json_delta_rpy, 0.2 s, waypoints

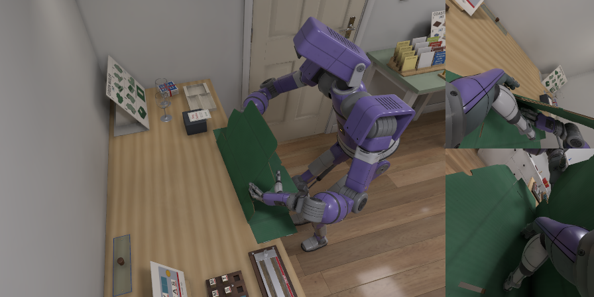R 481 -80 814, 35 -1 -94, 10 99 3, 96, tips 15 -16 121, 21 106 124, 4 106 125, -13 107 122. L 469 172 962, -4 -99 -10, -93 0 38, 96, tips 15 12 123, 21 -104 125, 5 -106 125, -13 -107 122. Base. Camera 781 787 1820, -17 -68 -71, -97 26 -2

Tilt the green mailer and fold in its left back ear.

{"right": {"position": {"x": 0.5, "y": -3.2, "z": -15.5}, "rotation": {"roll": 0.3, "pitch": 0.7, "yaw": 0.3}, "grip": 0.96, "thumb": {"thumb_x": 4.6, "thumb_y": 7.2, "thumb_z": 2.0}, "index": {"index_x": 2.0, "index_y": -15.3, "index_z": 3.6}, "middle": {"middle_x": 0.0, "middle_y": -0.2, "middle_z": 0.0}, "ring": {"ring_x": 0.0, "ring_y": -0.1, "ring_z": 0.0}}, "left": {"position": {"x": 6.9, "y": -0.3, "z": 0.6}, "rotation": {"roll": -0.5, "pitch": 1.4, "yaw": 0.5}, "thumb": {"thumb_x": 0.0, "thumb_y": -0.3, "thumb_z": 0.1}, "index": {"index_x": 0.1, "index_y": -1.8, "index_z": -0.2}, "ring": {"ring_x": -1.0, "ring_y": 1.0, "ring_z": -0.4}}, "base": {"forward": 0.0, "left": -0.1, "turn_left": 0.0}}
